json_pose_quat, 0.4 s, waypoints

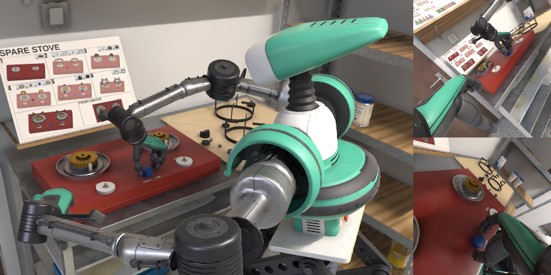R 489 37 85, 0 1 -100, -21 -98 -1, 46, tips 15 15 124, 24 77 125, 6 76 125, -10 41 63, -21 39 57. L 479 382 120, 23 -32 -92, -52 76 -39, 90, tips 15 6 125, 21 -99 126, 4 -99 125, -12 -100 122, -28 -99 104. Base. Camera -114 938 729, 38 -81 -44, -89 -44 5
{"right": {"position": [0.489, 0.037, 0.085], "rotation": [0.004, -0.994, 0.105, -0.001], "gripper": 0.046, "thumb": [0.015, 0.015, 0.124], "index": [0.024, 0.077, 0.125], "middle": [0.006, 0.076, 0.125], "ring": [-0.010, 0.041, 0.063], "little": [-0.021, 0.039, 0.057]}, "left": {"position": [0.479, 0.382, 0.120], "rotation": [0.063, -0.292, 0.935, -0.190], "gripper": 0.090, "thumb": [0.015, 0.006, 0.125], "index": [0.021, -0.099, 0.126], "middle": [0.004, -0.099, 0.125], "ring": [-0.012, -0.100, 0.122], "little": [-0.028, -0.099, 0.104]}, "base": [0.000, 0.000, 0.000]}

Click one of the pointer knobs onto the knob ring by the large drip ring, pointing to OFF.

{"right": {"position": [0.488, -0.019, 0.120], "rotation": [0.004, -0.997, 0.071, -0.003], "gripper": 0.050, "thumb": [0.015, 0.015, 0.125], "index": [0.024, 0.078, 0.126], "middle": [0.006, 0.080, 0.125], "ring": [-0.010, 0.041, 0.066], "little": [-0.021, 0.039, 0.060]}, "left": {"index": [0.021, -0.100, 0.126], "little": [-0.028, -0.100, 0.105]}}
